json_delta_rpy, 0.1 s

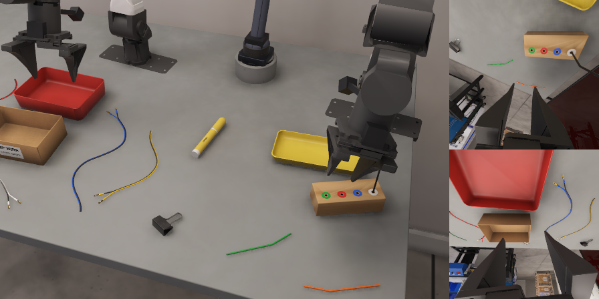R 340 -303 122, 39 7 -92, -35 93 -8, 75. L 384 294 128, 36 -9 -93, -26 95 -20, 36. Camera 952 354 673, -67 -31 -68, -41 91 -1

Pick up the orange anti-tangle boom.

{"left": {"position": {"x": 14.6, "y": 2.7, "z": -1.0}, "rotation": {"roll": 0.6, "pitch": -0.5, "yaw": -7.5}, "grip": 0.38}}
